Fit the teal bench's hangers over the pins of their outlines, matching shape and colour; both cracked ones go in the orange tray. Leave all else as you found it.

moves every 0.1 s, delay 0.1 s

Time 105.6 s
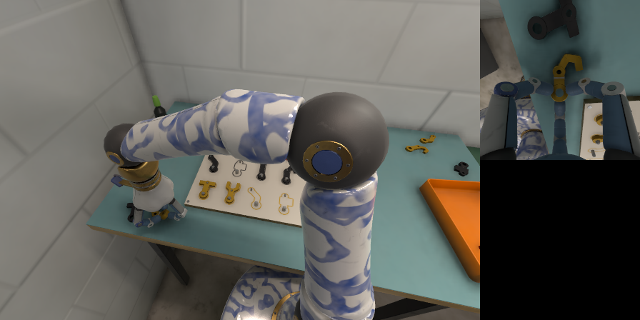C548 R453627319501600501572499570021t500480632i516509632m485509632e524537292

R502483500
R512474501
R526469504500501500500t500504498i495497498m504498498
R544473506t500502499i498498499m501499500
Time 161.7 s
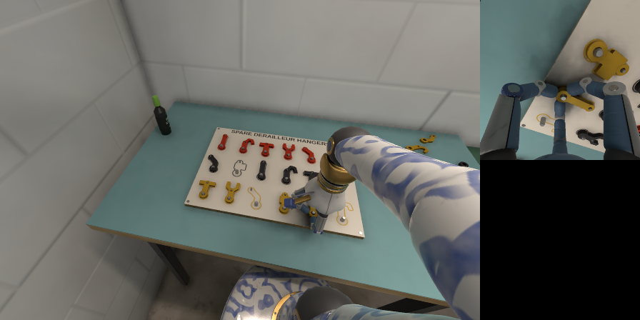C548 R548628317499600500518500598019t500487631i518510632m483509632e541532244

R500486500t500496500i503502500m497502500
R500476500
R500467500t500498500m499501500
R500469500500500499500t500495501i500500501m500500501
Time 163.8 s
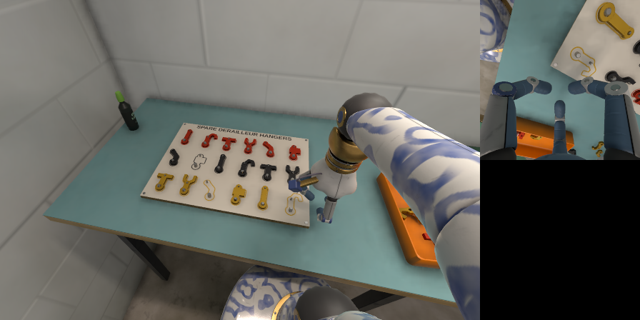C548 R548612317500600500518500598029t500477633i520511632m481511632e538534239

B491459499
B492465500
B494472500
B496480500
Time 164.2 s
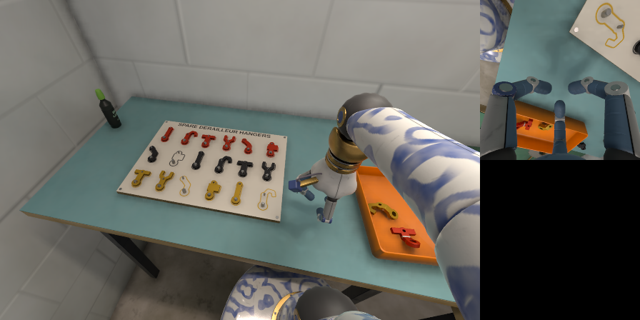C548 R548612317500600500518500598029t500477633i520511632m481511632e539534239

B497488500
hold
hold
hold
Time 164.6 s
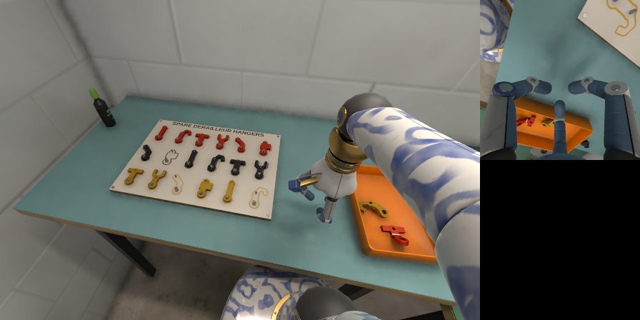C548 R548612317500600500518500598029t500477633i520511632m481511632e541534239

hold
hold
hold
R504500507500497500500
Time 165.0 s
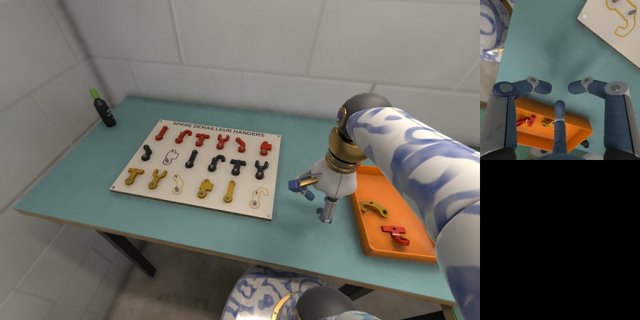C548 R548612317500600500518500598029t500477633i520511632m481511632e541534239

R509500517500494500500
R518500532500489500500
R525500544500485500500
R530501554500481500500
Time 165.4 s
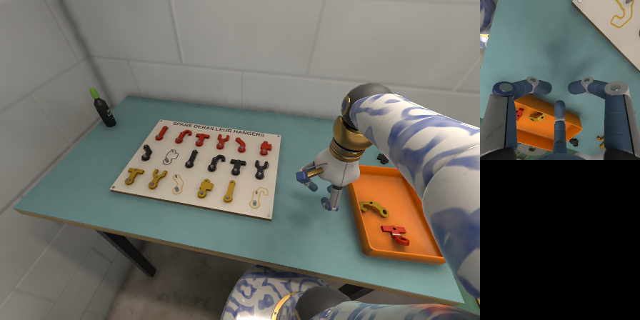C548 R553612327500600499507501600029t500477633i520511632m481511632e541532247

R533501560501479499500
R534501561501478499500
R534501561501478499500
R534501561501478499500
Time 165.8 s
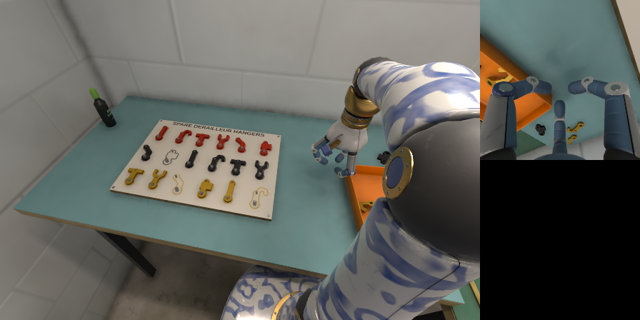C548 R566612351499600499477501597029t500477633i520511632m481511632e541531274

R535501562501478500500
R535502562501478500500
R534505561502479500500
R531514557502480500500
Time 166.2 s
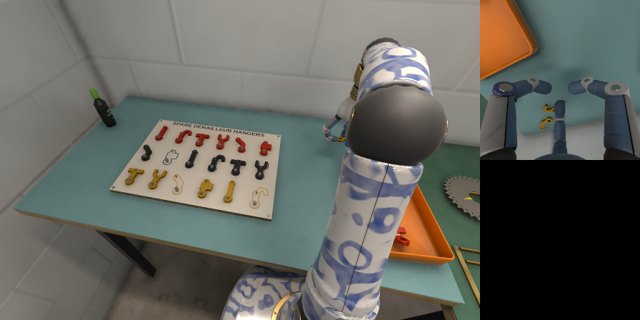C548 R581613376499600498448501585029t500477633i520511632m481511632e545541301

R526521547502483499500
R518524532501488499500
R509521515
R503514505502498500500
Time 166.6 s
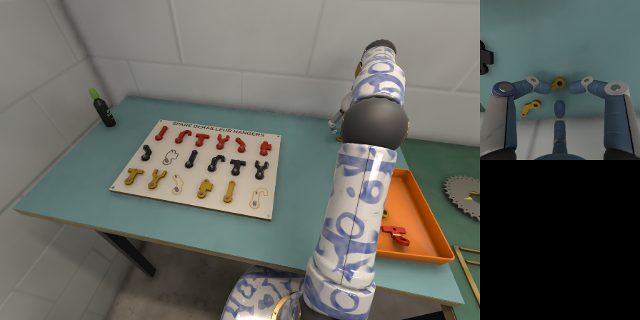C548 R590621393500600498431501573029t500477633i520511632m481511632e554556320

hold
R500501500501500500500
hold
hold
hold
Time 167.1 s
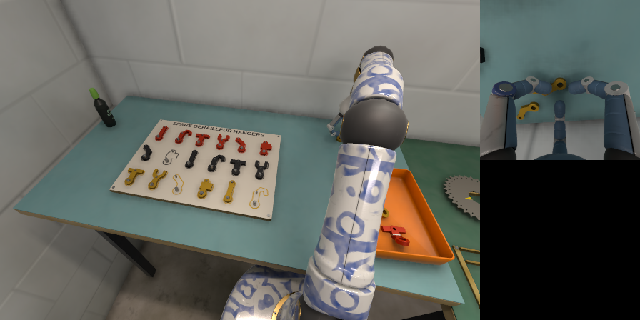C548 R590624394500600500431500572029t500477633i520511632m481511632e555557321

R500505500
R500510500500501500500
R500514500
R500514500
R500512500
